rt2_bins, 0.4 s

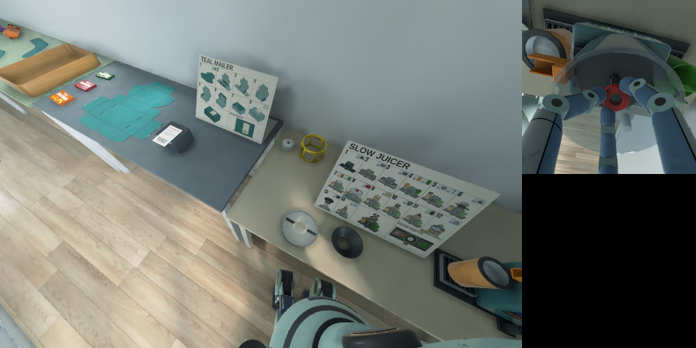R 190 -541 1001, 0 3 -100, -55 -84 -2, 22, tips 0 -12 146, 22 9 153, -19 9 150. Base. Camera 43 226 1462, 52 12 -85, 23 -97 0

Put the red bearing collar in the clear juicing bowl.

0 128 128 106 128 128 128 242 128 128 128 128 128 128 128 128 128 128 128 128
